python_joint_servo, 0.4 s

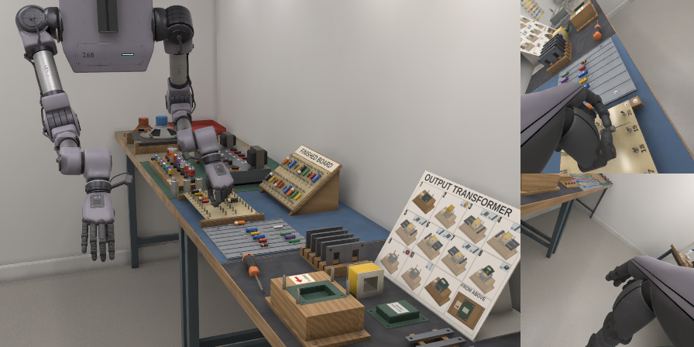R joints 26 -12 61 164 51 -172, 621 -38 901, 0 -1 -100, 100 0 0, 96, tips 15 -12 123, 26 105 124, 5 106 125, -16 106 122, -40 102 103. L joints -40 4 118 -10 -54 26, 212 310 857, -17 -4 -98, -93 -33 18, 0, tips 15 -37 108, 22 -55 109, 5 -45 63, -12 -43 55, -28 -40 51. Torso joints 606. Base. Camera 2176 -24 1516, -94 23 -27, 24 97 1
right.servo_j([0.462, -0.213, 1.067, 2.861, 0.898, -3.010])
right.gripper.move(0.096)
right.move_thumb(0.015, -0.012, 0.123)
right.move_index(0.026, 0.105, 0.124)
right.move_middle(0.005, 0.106, 0.125)
right.move_ring(-0.016, 0.106, 0.122)
right.move_little(-0.040, 0.102, 0.103)
left.servo_j([-0.695, 0.063, 2.065, -0.171, -0.947, 0.460])
left.gripper.move(0.000)
left.move_thumb(0.015, -0.037, 0.108)
left.move_index(0.022, -0.055, 0.109)
left.move_middle(0.005, -0.045, 0.063)
left.move_ring(-0.012, -0.043, 0.055)
left.move_little(-0.028, -0.040, 0.051)
torso.move(0.606)
base.move(0.000, 0.000, 0.000)

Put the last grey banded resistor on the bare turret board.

right.servo_j([0.462, -0.213, 1.068, 2.860, 0.897, -3.009])
left.servo_j([-0.866, 0.061, 2.103, -0.174, -0.867, 0.483])
left.move_thumb(0.017, -0.043, 0.106)
left.move_index(0.022, -0.049, 0.106)
left.move_ring(-0.012, -0.043, 0.056)
